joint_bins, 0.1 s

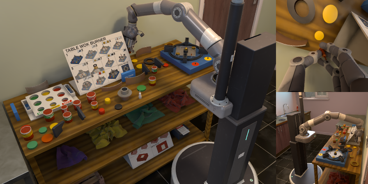R joints -7 56 14 53 -27 80 -119, 783 202 102, 5 14 -99, -39 92 11, 7, tips 0 -12 174, 30 0 174, 0 18 179, -30 -4 174. Torso joints 743. Base. Camera -755 1002 1010, 70 -39 -60, -51 -86 -4

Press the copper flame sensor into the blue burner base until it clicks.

136 115 130 151 136 115 130 0 128 128 128 128 128 128 128 128 128 128 128 128 128 128 128 128
